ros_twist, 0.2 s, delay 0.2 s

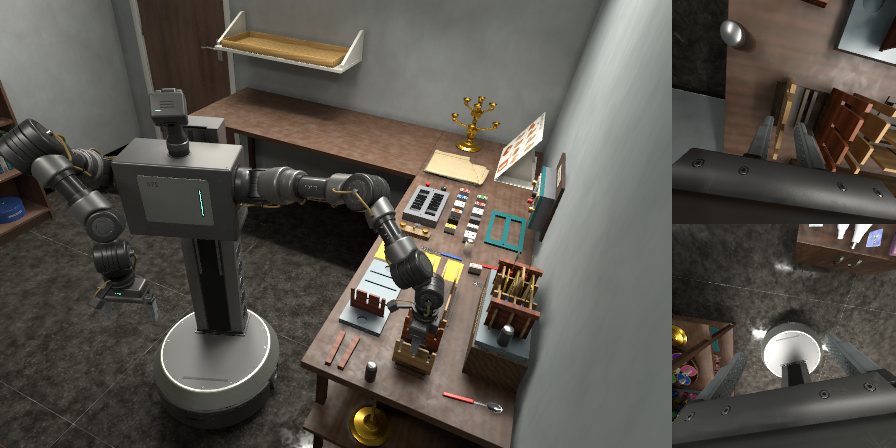R 455 -36 161, 0 0 -100, 0 -100 0, 110. L 441 741 106, 0 0 -100, -93 38 0, 30. Base. Camera 1221 489 1063, -81 0 -58, -4 100 6

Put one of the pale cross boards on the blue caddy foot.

right_twist: {linear: {x: 0.000, y: 0.000, z: 0.000}, angular: {x: 0.00, y: 0.00, z: 0.00}}
right_gripper: {position: 0.110}
left_twist: {linear: {x: 0.001, y: 0.002, z: -0.006}, angular: {x: 0.00, y: 0.00, z: 0.00}}
left_gripper: {position: 0.030}
cmd_vel: {linear: {x: 0.000, y: 0.000}, angular: {z: 0.00}}
